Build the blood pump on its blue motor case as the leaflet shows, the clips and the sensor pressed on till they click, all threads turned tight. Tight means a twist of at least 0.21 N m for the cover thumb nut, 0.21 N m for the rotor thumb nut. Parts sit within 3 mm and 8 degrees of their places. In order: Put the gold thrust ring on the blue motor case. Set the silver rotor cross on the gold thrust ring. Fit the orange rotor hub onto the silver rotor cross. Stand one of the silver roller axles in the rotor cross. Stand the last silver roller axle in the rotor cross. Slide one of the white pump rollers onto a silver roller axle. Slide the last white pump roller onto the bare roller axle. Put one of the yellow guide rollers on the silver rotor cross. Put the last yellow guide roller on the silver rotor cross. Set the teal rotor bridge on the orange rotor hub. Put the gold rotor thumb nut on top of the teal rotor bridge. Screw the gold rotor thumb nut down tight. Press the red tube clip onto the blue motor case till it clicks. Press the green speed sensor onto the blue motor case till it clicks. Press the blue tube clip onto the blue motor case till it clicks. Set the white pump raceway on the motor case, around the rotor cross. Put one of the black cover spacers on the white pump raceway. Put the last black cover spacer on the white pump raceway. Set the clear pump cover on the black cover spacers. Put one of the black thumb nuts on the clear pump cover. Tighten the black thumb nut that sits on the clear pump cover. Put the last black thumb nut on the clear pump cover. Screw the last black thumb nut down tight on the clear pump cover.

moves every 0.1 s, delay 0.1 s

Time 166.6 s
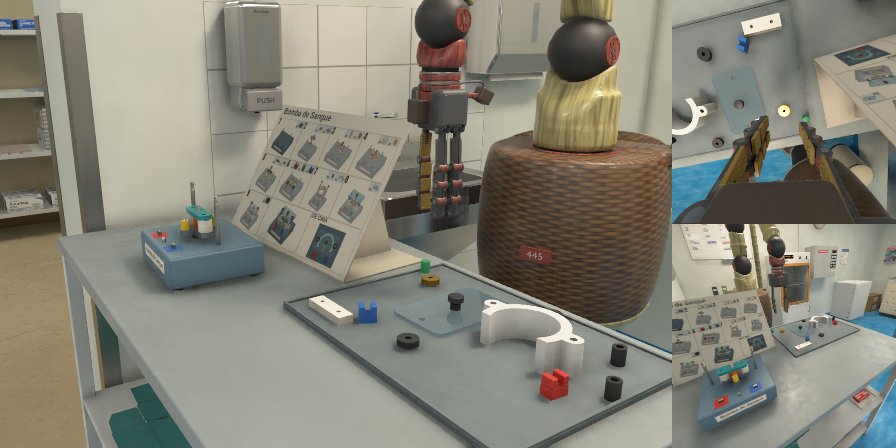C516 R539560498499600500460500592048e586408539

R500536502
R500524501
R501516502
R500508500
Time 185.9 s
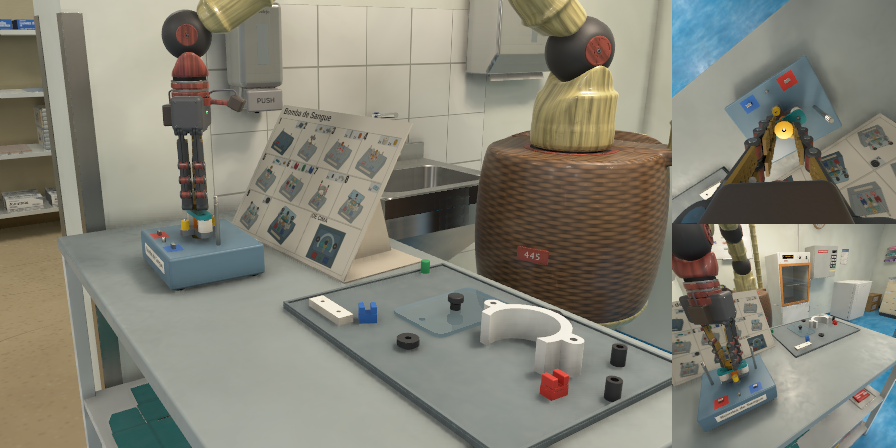C516 R436562526500600499509501600027e529445548

R503498500499559499500
R503498500499559499500
R503498500500560499500
R503498500500560499500
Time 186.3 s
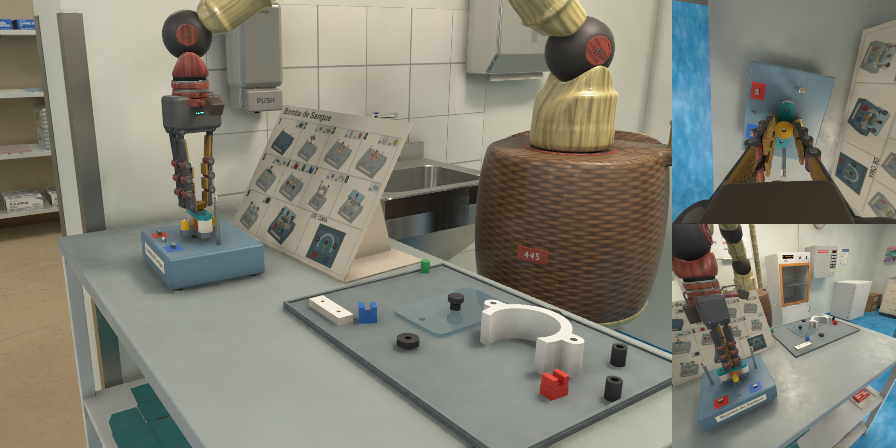C516 R436562527500600499580501560027e529445548

R503498499500559499500
R503498499500559499500
R503498499499559499500
R503498499499559498500
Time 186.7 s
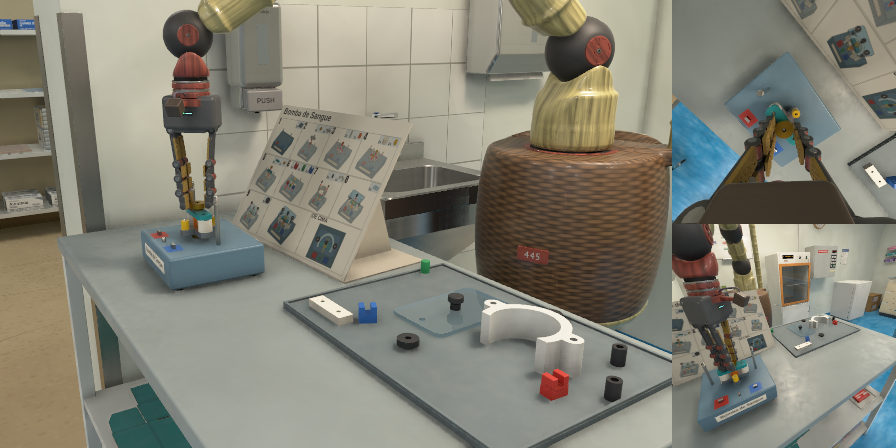C516 R436562527499600499598501481027e529445548

R502498499499559498500
R502498499499555498500
R502498499499536499500
R502498499499515499500
